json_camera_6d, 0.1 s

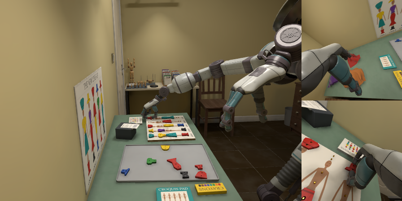R -10 147 1846, -1 96 27, -100 0 -2, 14, tips 24 34 133, 26 82 134, 9 55 79. L 282 59 680, 0 97 25, 93 -9 35, 119, tips 22 14 152, 30 -130 154, 6 -130 154. Base. Camera 645, -2 -96 -26
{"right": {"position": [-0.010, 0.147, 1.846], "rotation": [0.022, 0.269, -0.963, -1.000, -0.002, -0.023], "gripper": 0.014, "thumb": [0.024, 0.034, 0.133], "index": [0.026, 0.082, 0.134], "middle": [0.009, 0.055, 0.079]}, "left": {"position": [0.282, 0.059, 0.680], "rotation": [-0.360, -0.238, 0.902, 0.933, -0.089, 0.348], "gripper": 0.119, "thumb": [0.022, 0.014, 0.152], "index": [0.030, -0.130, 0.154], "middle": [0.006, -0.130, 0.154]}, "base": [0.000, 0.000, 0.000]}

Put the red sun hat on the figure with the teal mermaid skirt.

{"right": {"position": [-0.010, 0.148, 1.846], "rotation": [0.022, 0.270, -0.963, -1.000, -0.001, -0.023], "gripper": 0.000, "thumb": [0.025, 0.039, 0.131], "index": [0.026, 0.078, 0.133], "middle": [0.009, 0.055, 0.079]}, "left": {"position": [0.282, 0.059, 0.680], "rotation": [-0.360, -0.238, 0.902, 0.933, -0.089, 0.348], "gripper": 0.119, "thumb": [0.022, 0.014, 0.152], "index": [0.030, -0.130, 0.154], "middle": [0.006, -0.130, 0.154]}, "base": [0.000, 0.000, 0.000]}
